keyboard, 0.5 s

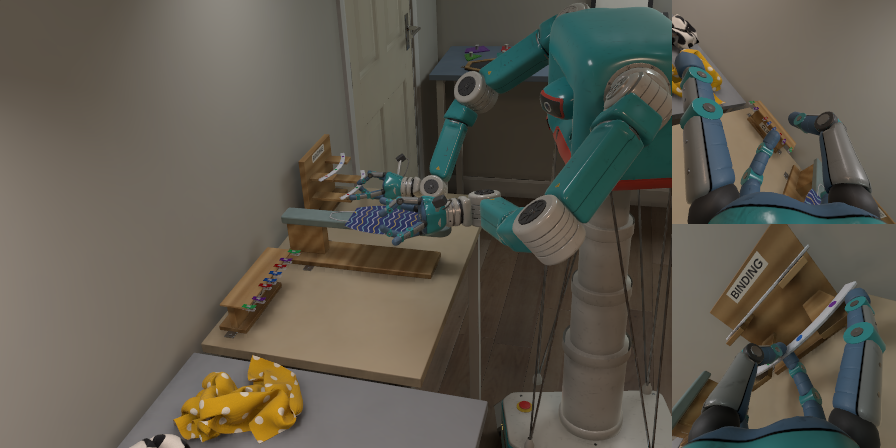R -19 908 1898, -94 1 34, 1 100 0, 0, tips 0 -5 122, 81 0 119, 0 6 122, -80 0 120. L 29 732 1347, -100 -1 -8, 1 -100 1, 18, tips 0 16 123, 94 0 111, 0 -16 123, -94 0 111. Base. Camera 988, -5 48 88, 99 10 0

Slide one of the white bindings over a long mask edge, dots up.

R> d47 r15 s35 q11 index -4 0 2 ring 3 0 2
